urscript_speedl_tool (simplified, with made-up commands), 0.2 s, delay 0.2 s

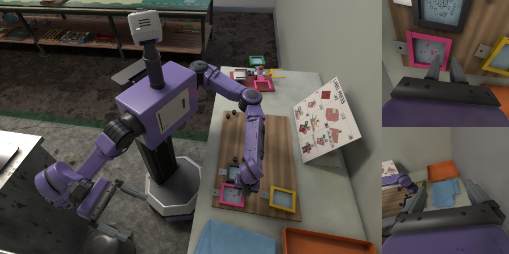R -176 555 170, 88 36 -31, -33 -3 -95, 94. L 183 924 375, 0 100 1, 98 0 -22, 27. Base. Camera 986, -4 77 63, 100 5 0

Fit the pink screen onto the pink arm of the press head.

right: speedl(in_tool([0.000, 0.000, 0.000, 0.00, 0.00, 0.00]), a=5)
right: rq_move(0)
left: speedl(in_tool([-0.003, 0.002, 0.028, 0.00, 0.00, 0.00]), a=5)
left: rq_move(182)
set_base([0.000, 0.000, 0.00])
